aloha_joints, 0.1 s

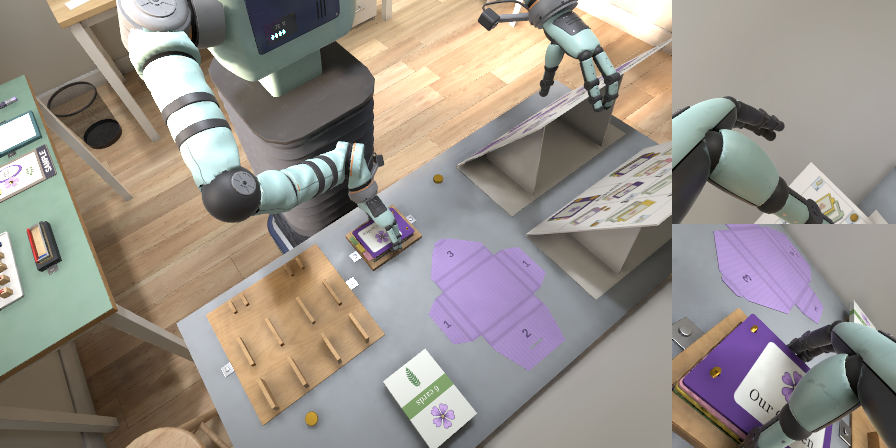R joints 66 24 -105 102 43 -94 147, 386 -23 23, 6 0 -100, 100 0 6, 81, tips 13 -13 102, 18 89 104, 4 84 105. L joints 45 57 -21 125 63 -93 75, 524 210 390, 43 -6 -90, -89 14 -43, 81, tips 13 10 103, 18 -89 104, 3 -89 105. Torso joints 312. Base. Camera 714 -304 819, -45 22 -86, 57 82 -9
[0.791, 0.989, -0.369, 2.184, 1.097, -1.618, 1.301, 1.00, 0.013, 0.010, 0.103, 0.018, -0.089, 0.104, 0.003, -0.089, 0.105, 1.159, 0.415, -1.833, 1.781, 0.756, -1.640, 2.560, 1.00, 0.013, -0.013, 0.102, 0.018, 0.089, 0.104, 0.004, 0.084, 0.105, 0.312, 0.000, 0.000, 0.000]

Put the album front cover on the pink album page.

[0.791, 0.989, -0.368, 2.184, 1.098, -1.618, 1.302, 1.00, 0.013, 0.010, 0.103, 0.018, -0.089, 0.104, 0.003, -0.089, 0.105, 1.158, 0.415, -1.834, 1.780, 0.757, -1.638, 2.560, 0.89, 0.013, -0.009, 0.103, 0.018, 0.089, 0.104, 0.004, 0.080, 0.105, 0.312, 0.000, 0.000, 0.000]
